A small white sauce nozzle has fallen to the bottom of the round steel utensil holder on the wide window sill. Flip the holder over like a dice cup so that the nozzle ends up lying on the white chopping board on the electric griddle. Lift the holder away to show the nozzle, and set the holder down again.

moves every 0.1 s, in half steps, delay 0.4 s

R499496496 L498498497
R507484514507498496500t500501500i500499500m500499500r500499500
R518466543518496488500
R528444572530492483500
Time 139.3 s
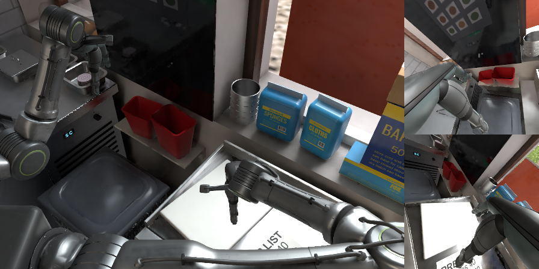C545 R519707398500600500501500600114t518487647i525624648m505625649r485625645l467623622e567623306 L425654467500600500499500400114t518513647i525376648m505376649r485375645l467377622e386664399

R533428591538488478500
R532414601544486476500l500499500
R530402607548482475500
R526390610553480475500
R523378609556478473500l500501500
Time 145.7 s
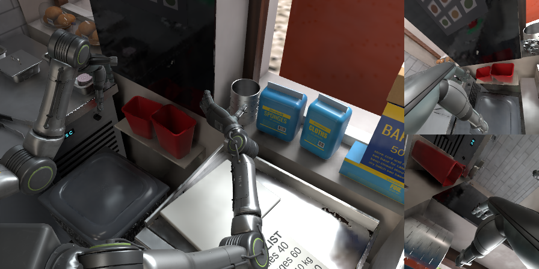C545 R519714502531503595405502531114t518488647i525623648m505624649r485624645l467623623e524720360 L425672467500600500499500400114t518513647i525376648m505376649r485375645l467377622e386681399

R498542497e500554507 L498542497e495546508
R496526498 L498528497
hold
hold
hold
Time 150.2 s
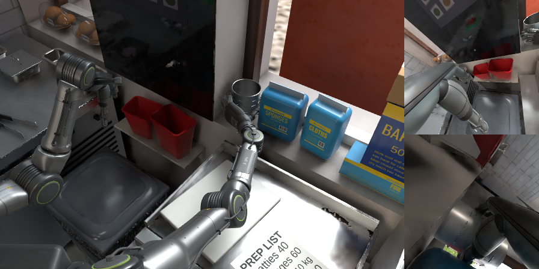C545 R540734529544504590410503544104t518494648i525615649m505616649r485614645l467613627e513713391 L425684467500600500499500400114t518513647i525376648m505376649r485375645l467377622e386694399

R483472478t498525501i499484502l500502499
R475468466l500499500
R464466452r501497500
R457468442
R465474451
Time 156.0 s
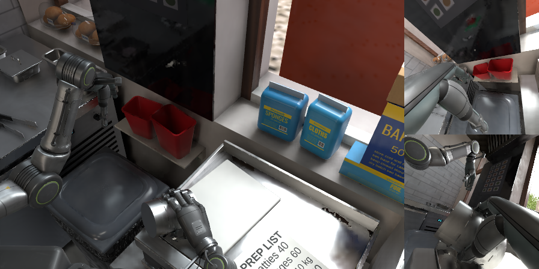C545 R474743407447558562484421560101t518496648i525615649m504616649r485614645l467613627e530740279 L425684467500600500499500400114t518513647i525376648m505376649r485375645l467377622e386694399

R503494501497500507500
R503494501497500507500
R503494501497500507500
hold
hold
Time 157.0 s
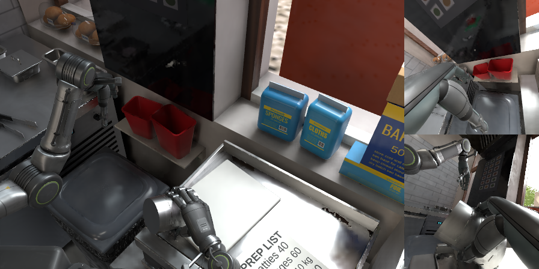C545 R475741408442556559490423563101t518497648i525615649m504616649r485614644l467613627e532738280 L425684467500600500499500400114t518513647i525376648m505376649r485375645l467377622e386694399

R498498501i500484502m501495500r500496501l498501500
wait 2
R497498499
Rt500525501r500497500l501500500
hold
R500496500498500504500
R513490506489500519500
R529482515479500538500
R545480525466500558500
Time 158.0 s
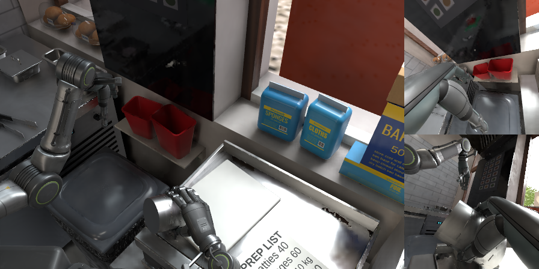C545 R475742409442556560490423563101t518497648i525616649m505616649r485615645l466614627e532739281 L425684467500600500499500400114t518513647i525376648m505376649r485375645l467377622e386694399

R557482532457502573500
R566490536451502582500
R569500536449502586500
R572514537448502589500t502523501r500495501
R569526536450502588500
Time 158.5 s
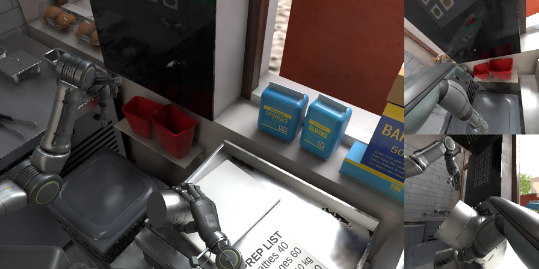C545 R482738412426545550513436576100t517498648i525616649m505617649r485616644l467615626e537734284 L425684467500600500499500400114t518513647i525376648m505376649r485375645l467377622e386694399

R562534533454504583500
R551534527461504571500
R533524517474502548500
R517512508486502526500
hold
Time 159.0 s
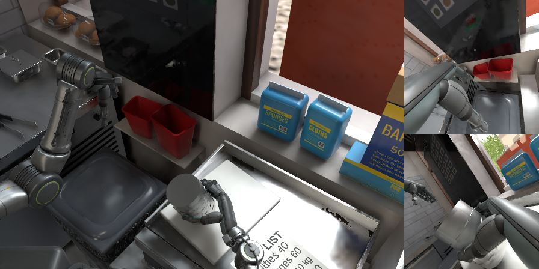C545 R494740419410513541538477590100t519498648i525616649m505616649r485615645l467615627e539734290 L425684467500600500499500400114t518513647i525376648m505376649r485375645l467377622e386694399

hold
hold
hold
R496474498
R497448499501500497500
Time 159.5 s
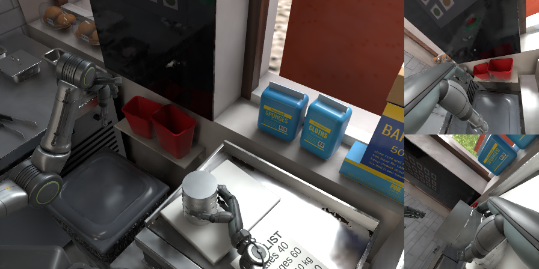C545 R498743421409498542542496591100t518498648i525616649m505616649r485615645l467615627e537737291 L425684467500600500499500400114t518513647i525376648m505376649r485375645l467377622e386694399

R499422506508500487500
R502410513517500475500
R505416526533502455500
R506432539543504438500
R510452551553508427500
R511466560557510420500
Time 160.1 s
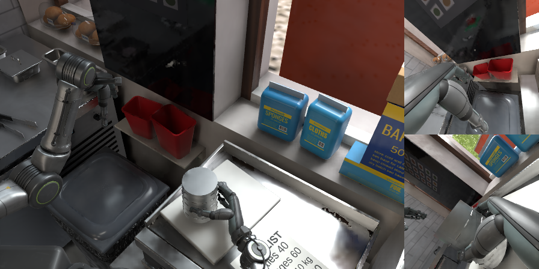C545 R498736422409501542542493591100t518498648i525616649m505616649r485615645l467615627e543730292 L425684467500600500499500400114t518513647i525376648m505376649r485375645l467377622e386694399

R513478568558514417500
R514486572558514414500
R513490578556516411500
R513492582555518409500
R515494588553520410500
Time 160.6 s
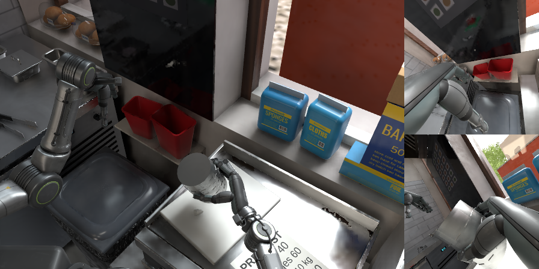C545 R501726431417527549532449580100t518498648i525616649m505616649r485615645l467615627e548726302 L425684467500600500499500400114t518513647i525376648m505376649r485375645l467377622e386694399

R515496593552522408500
R516498594551524409500
R516498597550528408500
R515500596545528408500
R516500597541528406500
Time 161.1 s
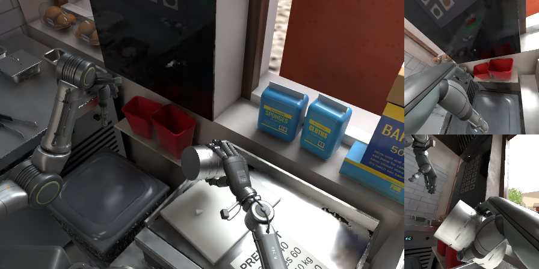C545 R506726451452547574491413549100t518498648i525616649m505616649r485615645l467615627e544730316 L425684467500600500499500400114t518513647i525376648m505376649r485375645l467377622e386694399

R517502599536528402500t499524502i500483502m499495500l500499501
R518502601532526400500
R519502605527526399500
R520502607521524398500
R521504608517522398500
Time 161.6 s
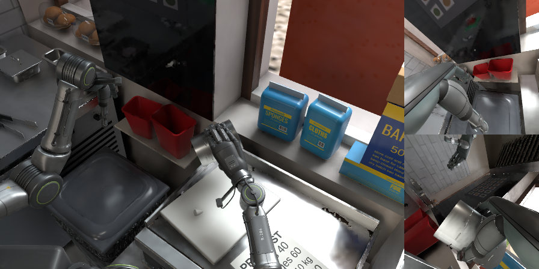C545 R511726470492539592447420530100t519498648i525616649m505616649r485615645l467614627e536736332 L425684467500600500499500400114t518513647i525376648m505376649r485375645l467377622e386694399

R525504611513520399500
R537504615508516414500
R549504619501510432500
R562506613497506454500
R567510602492502474500
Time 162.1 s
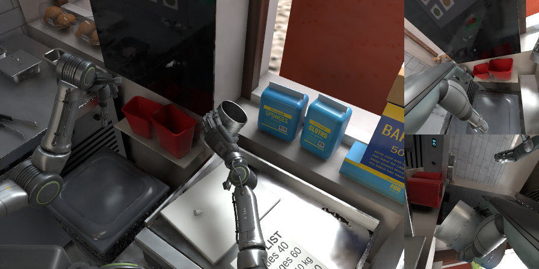C545 R517727491528515595411467531101t519497648i525615650m504616649r485615645l467613627e526737352 L425684467500600500499500400114t518513647i525376648m505376649r485375645l467377622e386694399

R564512587
R560514573
R548514559
R539516549
R527516535
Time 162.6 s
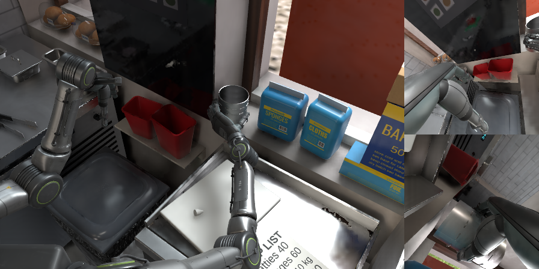C545 R529729514536502593407504536101t519497648i525616650m504616649r485615645l467613627e520727374 L425684467500600500499500400114t518513647i525376648m505376649r485375645l467377622e386694399

R520516523
R509510511
hold
R501498497499502498500
hold
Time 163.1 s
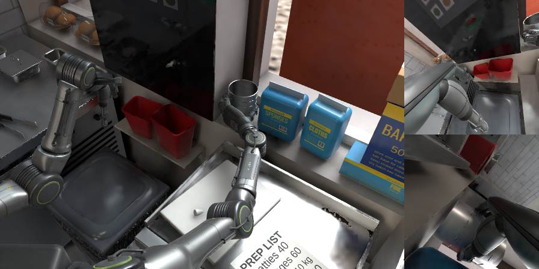C545 R538733526536502593407505536101t519497648i525616650m504616649r485615645l467613627e515715388 L425684467500600500499500400114t518513647i525376648m505376649r485375645l467377622e386694399

Rt498524501m501495500r500497500
hold
R497498495t499512501i500492501m500497500r500498500
R496498493t500499500i500499500m499500500r500499500
Ri500501500r500501500l500501500
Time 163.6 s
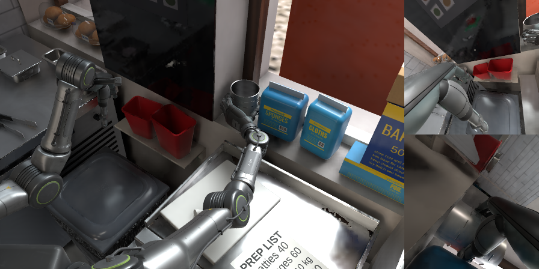C545 R539734527537502593407505537101t518498648i525616649m504616649r485615645l467614627e514712391 L425684467500600500499500400114t518513647i525376648m505376649r485375645l467377622e386694399

R495496492m500501500
Rt501500500i500501500m501501500r500502500l500501499
R493494490i500501500m501502500l500502499
R492494488t501495500i500502500m500505500r500505500l500504498
R489492483t500492499i500504500m500507500r500507500l500508496
R482488476t500492498i500505499r500507500
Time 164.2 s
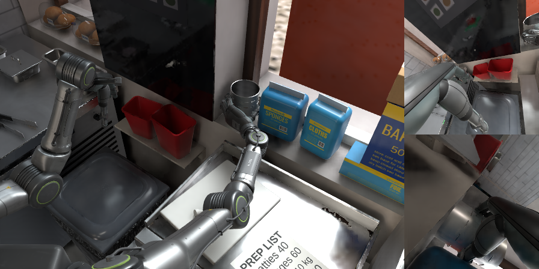C545 R539735527537503593407505537105t518495648i525618649m504617649r485616645l467614627e515713390 L425684467500600500499500400114t518513647i525376648m505376649r485375645l467377622e386694399

R474482464500498500500t499497499l499507497
R464478449l499505497
R456474433500496500500
R449472421
R439470411l500499501
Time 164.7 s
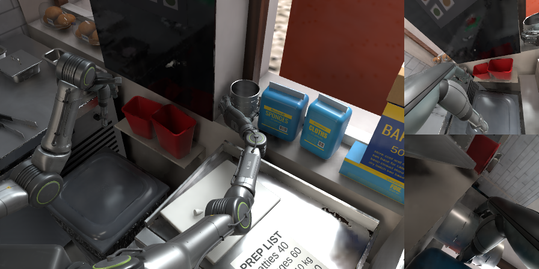C545 R537734524537503593407505537114t519487647i525621649m504624649r485625645l467620624e516718385 L425684467500600500499500400114t518513647i525376648m505376649r485375645l467377622e386694399

R431470406503498501500l500500501
R424472402
R423474400
R439478421
hold
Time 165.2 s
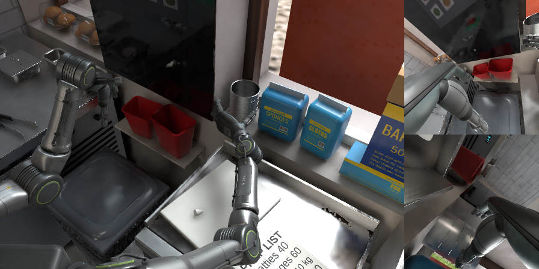C545 R527729510535504593407506535114t518487647i524620650m504625649r485625645l467623622e522730368 L425684467500600500499500400114t518513647i525376648m505376649r485375645l467377622e386694399

hold
hold
hold
hold
hold
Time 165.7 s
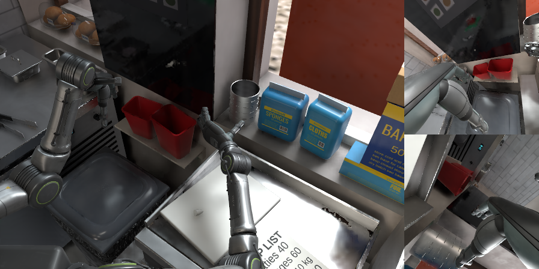C545 R517726497535503594406505535114t518487647i524620650m504625649r485625645l467622623e524737356 L425684467500600500499500400114t518513647i525376648m505376649r485375645l467377622e386694399

hold
R497496495
hold
hold
hold
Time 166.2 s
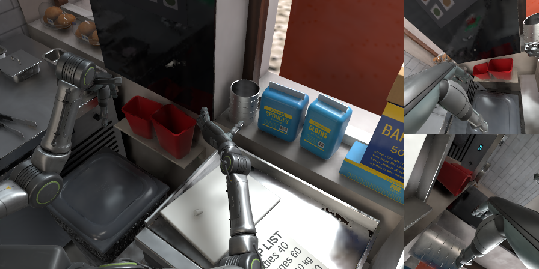C545 R517726497535503594406505535114t518487647i524620650m504625649r485625645l467622623e524737355 L425684467500600500499500400114t518513647i525376648m505376649r485375645l467377622e386694399

R496494498
hold
hold
hold
hold
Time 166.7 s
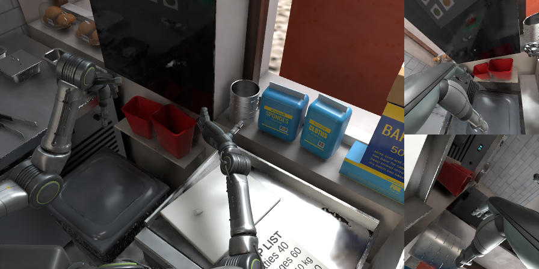C545 R517726496535503594406505535114t518487647i524620650m504625649r485625645l467622623e524737355 L425684467500600500499500400114t518513647i525376648m505376649r485375645l467377622e386694399

done
